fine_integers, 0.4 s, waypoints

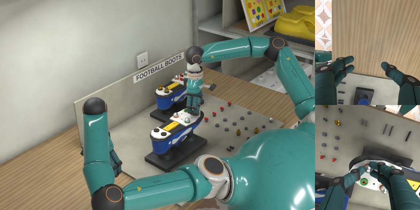R 498 -7 172, 0 -1 -100, -56 83 0, 9, tips 0 -14 146, 12 11 146, -12 13 147. L 349 457 177, 0 -1 -100, 91 41 0, 62, tips 0 40 145, 12 -39 146, -12 -39 147. Base. Camera -741 850 1076, 76 -42 -50, -51 -86 -5
49767,-656,17169,9264,-29973,103,863,0,-1374,14555,1152,1144,14609,-1151,1254,14699,34945,45704,17737,17077,26261,-99,6230,0,4039,14510,1152,-3908,14636,-1152,-3894,14660,0,0,0

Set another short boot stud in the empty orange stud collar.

49607,-577,17157,337,-31426,111,0,0,-635,14285,1152,813,14518,-1151,509,14423,34924,45756,17695,17075,26264,-107,6283,0,4065,14511,1151,-3944,14639,-1152,-3930,14663,1,4,2
